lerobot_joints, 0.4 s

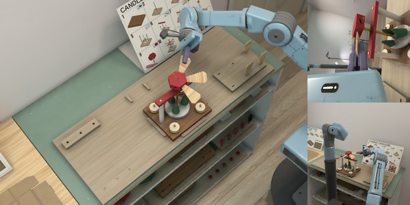R joints -13 55 17 55 25 121 90, 571 382 224, -61 78 -11, 45 23 -86, 2. Torso joints 451. Base. Camera -96 1037 1400, 43 -33 -84, -66 -75 -5
{"j1.pos": -13.2, "j2.pos": 54.8, "j3.pos": 17.0, "j4.pos": 54.6, "j5.pos": 24.8, "j6.pos": 121.0, "j7.pos": 89.9, "grip.pos": 2, "t1.pos": 451.0, "forward.pos": 0.0, "left.pos": 0.0, "turn_left.pos": 0.0}

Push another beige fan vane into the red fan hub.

{"j1.pos": -13.7, "j2.pos": 54.6, "j3.pos": 16.9, "j4.pos": 55.0, "j5.pos": 25.5, "j6.pos": 120.2, "j7.pos": 90.1, "grip.pos": 0, "t1.pos": 451.0, "forward.pos": 0.0, "left.pos": 0.0, "turn_left.pos": 0.0}
